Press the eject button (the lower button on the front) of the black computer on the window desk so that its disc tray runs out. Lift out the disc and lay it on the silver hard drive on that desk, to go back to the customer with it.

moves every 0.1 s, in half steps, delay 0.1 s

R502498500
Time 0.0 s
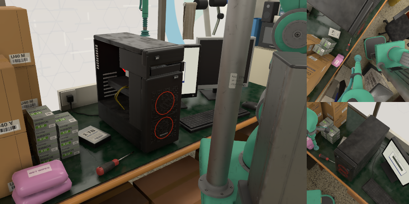C523 R495530456500600500599500487040e580469412

R507504505501500506500
R515516515501500514500
R528528526504498523500
R534540535505498529500
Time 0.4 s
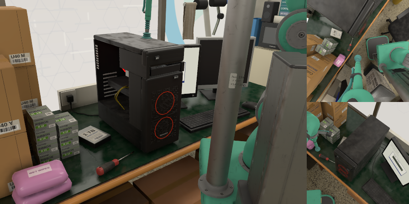C523 R497533458493600501599507487040e584468410

R539542540506500536500
R539544542506500536500
R537544540506498536500
R535546539506498534500
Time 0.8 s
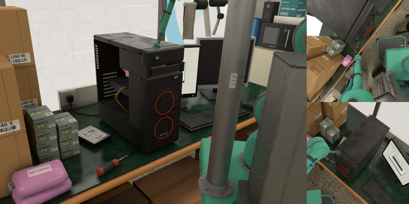C523 R505543467467594503594533489040e598470399

R536542537508500532500
R534540535506500532500
R533538533507500530500
R531538532507500530500
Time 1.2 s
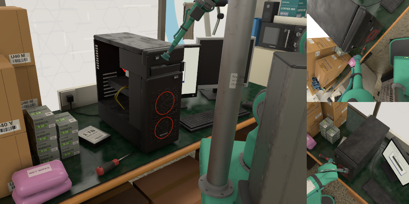C523 R513553475444583507582556491040e600472387

R531536530509500530500
R533534529509502530500
R536534527509502530500
R538536527510502532500
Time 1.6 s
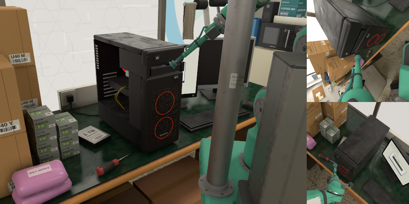C523 R520561481426567511567574494040e593473385

R538536527512504533500
R536534525512504533500
R536534525512504533500
R538534525512504533500
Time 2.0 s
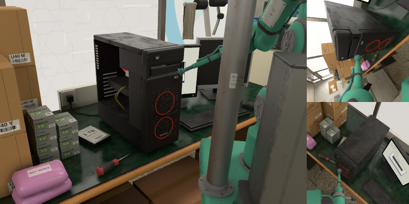C523 R528569487412545518545589500040e587473397

R538532525512504533500
R536532523510504532500
R532532522511504530500
R527524517509504526500
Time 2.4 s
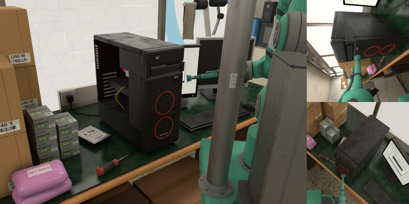C523 R536576492405520523521597506040e593478424

R520518512507504520500
R513508506
R504502501502500502500
hold
